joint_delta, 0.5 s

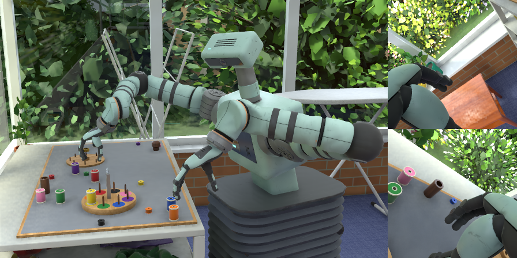R joints 110 65 -85 108 104 -114 146, 584 -215 139, 1 0 -100, 74 -67 0, 43, tips 13 11 105, 20 67 106, 5 67 105. L joints -25 103 59 124 111 -82 66, 452 359 212, 0 0 -100, -100 0 0, 81, tips 13 10 103, 18 -89 104, 3 -90 105. Torso joints 139. Base. Camera 872 1299 634, -39 -89 -25, -92 40 0

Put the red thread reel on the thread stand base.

R374667524581357639363501t500500500i500500500m500500500 L500501499499499501500500 B500500500
